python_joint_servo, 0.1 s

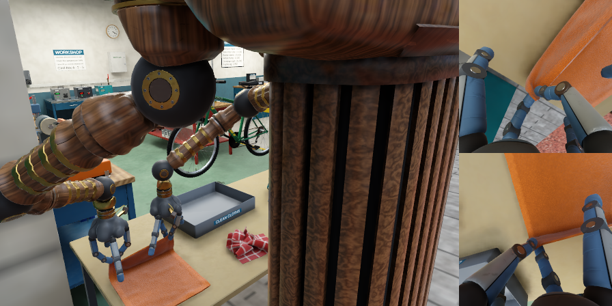R joints 17 77 -123 78 81 -56 38, 677 -38 105, 1 0 -100, 87 50 1, 0, tips 0 -8 182, 128 0 172, 0 9 183, -116 0 177. L joints 40 63 -107 82 63 -71 131, 685 189 98, 0 0 -100, -18 -98 -1, 0, tips 0 10 175, 116 0 177, 2 -10 173, -116 0 177. Torso joints 574. Base. Camera -330 498 789, 72 -63 -29, -66 -75 -3
right.servo_j([0.302, 1.340, -2.141, 1.369, 1.413, -0.969, 0.667])
right.gripper.move(0.000)
right.move_thumb(0.000, -0.008, 0.182)
right.move_index(0.128, 0.000, 0.172)
right.move_middle(0.000, 0.009, 0.183)
right.move_ring(-0.116, 0.000, 0.177)
left.servo_j([0.695, 1.097, -1.875, 1.432, 1.105, -1.235, 2.283])
left.gripper.move(0.000)
left.move_thumb(0.000, 0.010, 0.175)
left.move_index(0.116, 0.000, 0.177)
left.move_middle(0.002, -0.010, 0.173)
left.move_ring(-0.116, 0.000, 0.177)
torso.move(0.574)
base.move(0.000, 0.000, 0.000)

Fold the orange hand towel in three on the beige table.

right.servo_j([0.314, 1.345, -2.154, 1.418, 1.391, -0.967, 0.710])
right.gripper.move(0.001)
right.move_thumb(0.000, 0.030, 0.156)
right.move_index(0.129, 0.000, 0.171)
right.move_middle(0.000, -0.044, 0.142)
left.servo_j([0.725, 1.090, -1.891, 1.479, 1.086, -1.246, 2.307])
left.move_thumb(0.000, -0.010, 0.160)
left.move_middle(0.000, 0.019, 0.151)
